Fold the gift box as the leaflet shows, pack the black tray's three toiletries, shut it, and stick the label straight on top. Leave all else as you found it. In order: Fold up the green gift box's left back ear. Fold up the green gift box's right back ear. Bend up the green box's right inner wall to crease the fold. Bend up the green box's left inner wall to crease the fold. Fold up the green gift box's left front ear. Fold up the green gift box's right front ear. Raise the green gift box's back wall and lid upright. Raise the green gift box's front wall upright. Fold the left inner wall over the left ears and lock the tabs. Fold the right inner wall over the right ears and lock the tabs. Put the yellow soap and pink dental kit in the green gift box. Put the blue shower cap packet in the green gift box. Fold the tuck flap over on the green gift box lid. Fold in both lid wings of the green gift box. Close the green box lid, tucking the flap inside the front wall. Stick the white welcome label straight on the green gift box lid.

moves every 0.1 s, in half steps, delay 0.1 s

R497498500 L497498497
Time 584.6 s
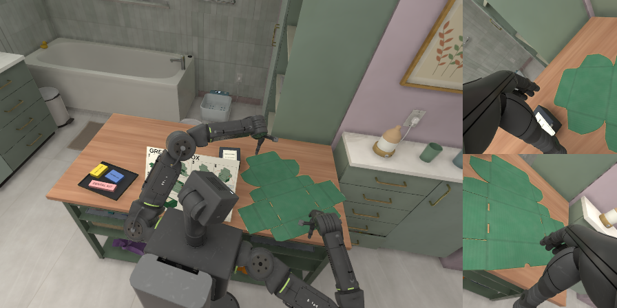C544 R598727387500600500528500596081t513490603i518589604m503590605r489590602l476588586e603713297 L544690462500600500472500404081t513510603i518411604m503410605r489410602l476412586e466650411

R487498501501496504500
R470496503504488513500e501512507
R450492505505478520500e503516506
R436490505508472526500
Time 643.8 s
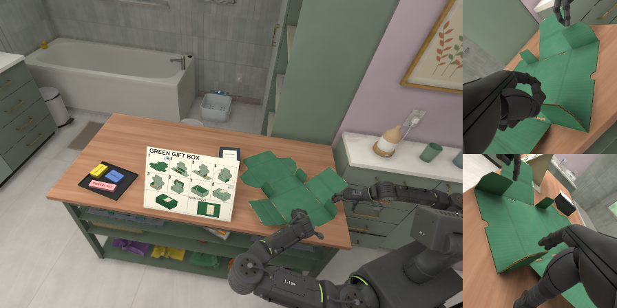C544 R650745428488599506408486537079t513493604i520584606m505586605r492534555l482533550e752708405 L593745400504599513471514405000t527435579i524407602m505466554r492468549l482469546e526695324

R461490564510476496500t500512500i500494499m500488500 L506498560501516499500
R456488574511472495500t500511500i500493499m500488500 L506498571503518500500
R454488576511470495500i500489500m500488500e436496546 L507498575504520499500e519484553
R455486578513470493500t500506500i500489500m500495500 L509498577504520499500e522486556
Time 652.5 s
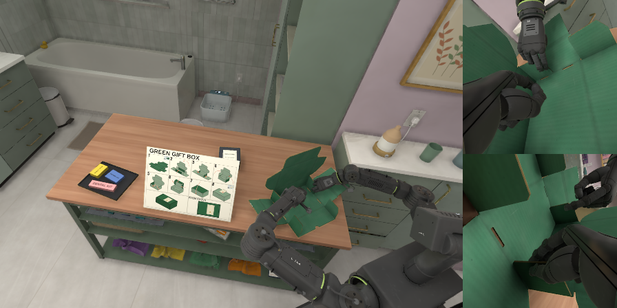C544 R627756458475586544413500451000t513535604i520544605m507544604r491536547l482535542e724718422 L598746429508599512441514420000t527435579i521418605m505466554r492468549l482469546e535692348

Rt508534479 L493454449499512499500i502493498
L497472470499508499500
hold
L500498497
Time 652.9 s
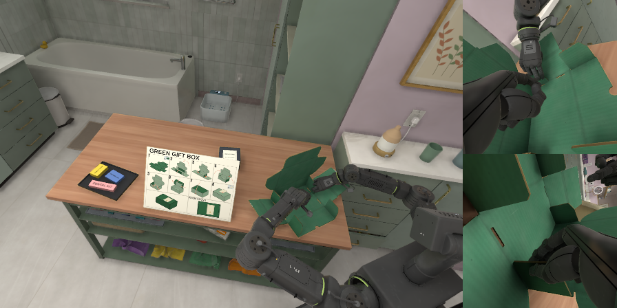C544 R627756458475586544413500451000t513535604i520544605m507544604r491536547l482535542e724718422 L597737419509599511436514425000t527435579i524409603m505466554r492468549l482469546e532689339

hold
hold
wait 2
L499502501
hold
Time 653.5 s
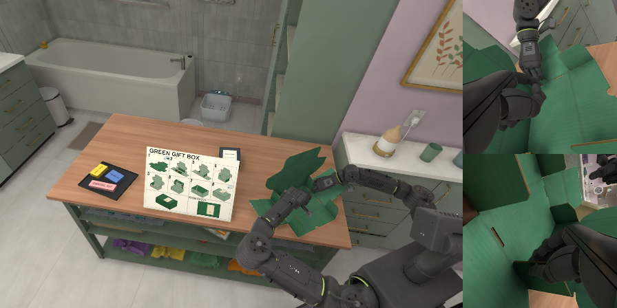C544 R627756458475586544413500451000t513535604i520544605m507544604r491536547l482535542e724718422 L597737419509599511435514425000t527435579i524408602m505466554r492468549l482469546e532689339

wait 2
Lt500500501
Lt500509511i499501501m500501507
Lt496529523i498502502m500496527r500500501l500500501
Lt491560525i497503502m500474546r500499504
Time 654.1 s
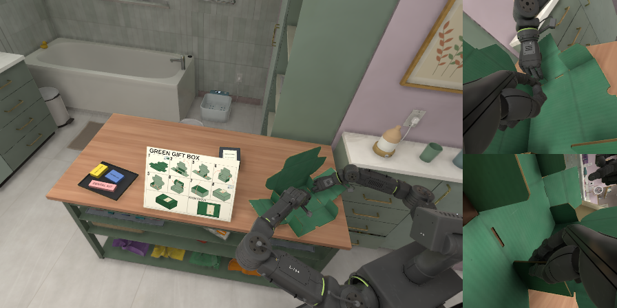C544 R627756458475586544413500451000t513535604i520544605m507544604r491536547l482535542e724718422 L597738419509599511435514425000t527438585i524408603m505467558r492468549l482469546e532689339

Lt488560516i497503501m500446543l500499503
Lt488548504m501448526
Rt509534479 Lt492528496m501465506r500498503l501499503
Lm501486499
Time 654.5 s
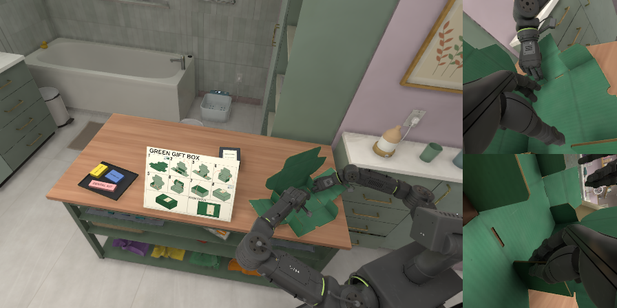C544 R627756458475586544413500451000t513535604i520544605m507544604r491536547l482535542e724718422 L597737419509599511435514425074t515501606i520411604m505418606r492468553l482468548e532689339

hold
hold
L500500494503502506500t500493501i500508501m500504500
L498498489507504510500t500487501i500513501m500510500
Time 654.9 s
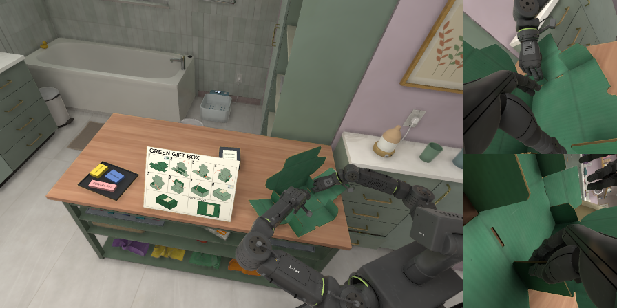C544 R627756458475586544413500451000t513535604i520544605m507544604r491536547l482535542e724718422 L597738419509599511435514425081t513510603i520411604m505410605r492466555l483468550e532689339

L496498481509508516500t500484501i500516501m500512500
L496500479511510520500t500487500i500514500m500512500
L497500476512512522500t500488500i500513500m500512500
L497500476512512522500t500492500i500506500m500512500
